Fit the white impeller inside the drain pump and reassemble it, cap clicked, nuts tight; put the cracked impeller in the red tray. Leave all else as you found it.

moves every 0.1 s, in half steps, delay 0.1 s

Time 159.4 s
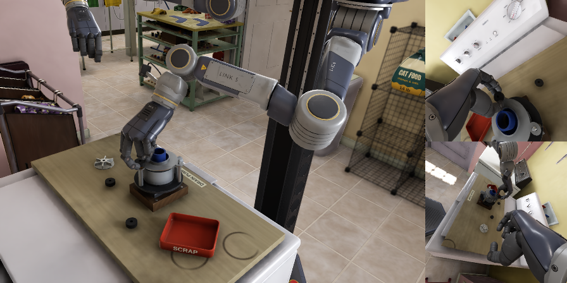C529 R420573479500600500553500415016t517525607i517568608m506543574r490540566l478539560e445530563 L465605408499600500550500587019t515471624i523437625m507437625r490459557l478459551e547567399

L503498500499390499500i500503499r500499499e410484571
L504500501499394499500
L504498501500430497500
L504498501500474497500
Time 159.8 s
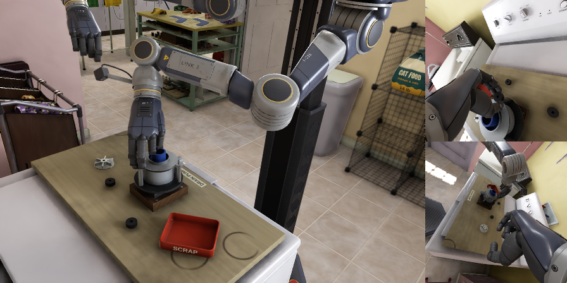C529 R420573479500600500553500415016t517525607i517568608m506543574r490540566l478539560e445530563 L464605408499600500475500597019t514471624i524437625m507437625r490458556l478459551e532565413

hold
hold
L504500501501502499500t502493498m499504498r500499500
L503498500501510499500t501497500i500501500m500501500
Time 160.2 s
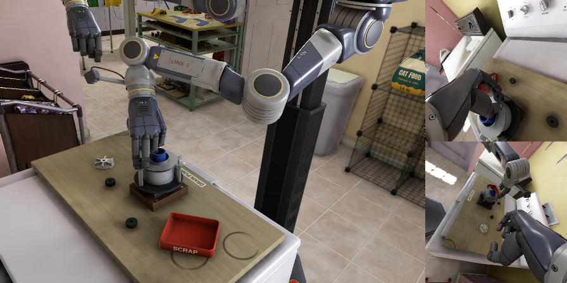C529 R421573479500600500553500415016t517525607i517568608m506543574r490540566l478539560e445530563 L465605408500600499470501595019t514471624i524437625m507437625r490458556l478459551e531564413

L503498500501548499500t499501500i500499500m500499500r500501500e531504466
L503496500500588500500t499502500i500498500m501498500r500501500
L506496500500606500500t500503500i500497500m500497500e578512433
L506496500500608500500i500497500
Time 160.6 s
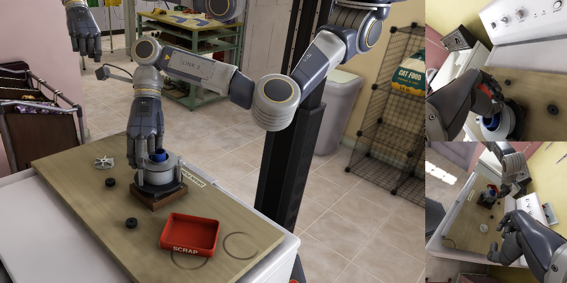C529 R420573479500600500553500415016t517525607i517568608m506543574r490540566l478539560e445530563 L464605408500600499516500599022t514473624i524436625m507435626r490458556l478459551e543566402

L504496501503608500500t500502500m500498500e586500442
L503496503503608500500t500501500i500498500m500498500r500501502l500501501
L501496501501606501500r500501506l500502505e575494462
L503498500501604501500t501500500l500501504e562480466
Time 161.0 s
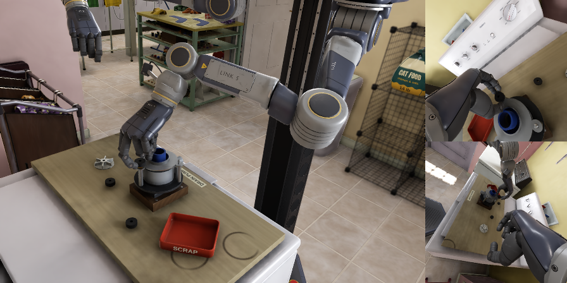C529 R420573479500600500553500415016t517525607i517568608m506543574r490540566l478539560e445530563 L465604408501600500583499555027t514475624i524433625m507432626r490459558l478459551e560566391

L504498499501596501500l501502504
L503498497501588501500r500500502l501501504
L501498499501584501500r500500502l501500504
L501500499501582501500r500500502e482490501
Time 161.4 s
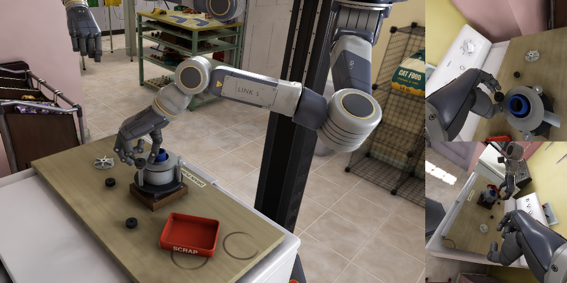C529 R420573479500600500553500415016t517525607i517568608m506543574r490540566l478539560e445530563 L465604408500600499599499487028t515475624i524432625m506432626r490459563l479461557e566563388

L500500500501584501500r500500502
L501500501500590500500r500500502
L503502500500596500500
L503502500500594500500
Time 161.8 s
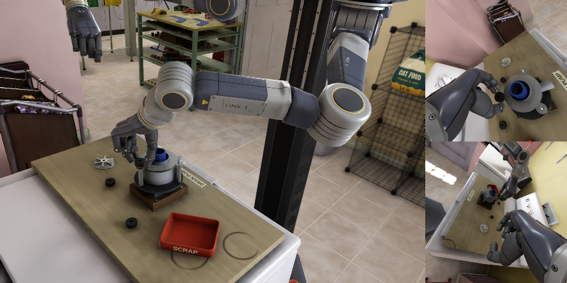C529 R420573479500600500553500415016t517525607i517568608m506543574r490540566l478539560e445530563 L465605408501600500570499428028t515475624i524432625m506432626r490459566l479461559e554560391

L503502503500590500500
L503500500500582503500
L503498500500552503500
L506498500500518500500
